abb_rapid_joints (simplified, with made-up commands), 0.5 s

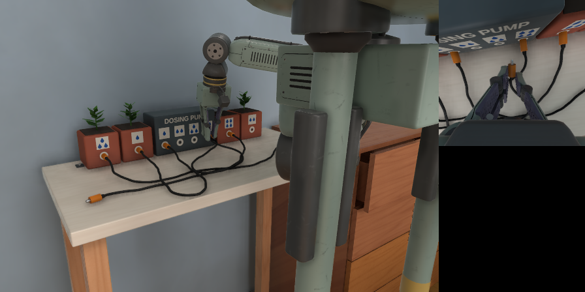R joints 70 104 -72 115 99 -92 58, 693 -77 70, 24 -4 -97, -18 -98 -1, 13. Torso joints 571. Base. Camera -136 432 315, 80 -52 -28, -55 -84 -1
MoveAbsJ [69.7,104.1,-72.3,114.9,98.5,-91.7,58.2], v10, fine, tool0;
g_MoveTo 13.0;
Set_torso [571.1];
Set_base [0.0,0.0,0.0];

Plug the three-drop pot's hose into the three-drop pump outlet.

MoveAbsJ [60.4,102.8,-77.2,102.4,103.3,-97.3,44.5], v100, fine, tool0;
g_MoveTo 0.0;
Set_base [0.2,0.0,0.0];
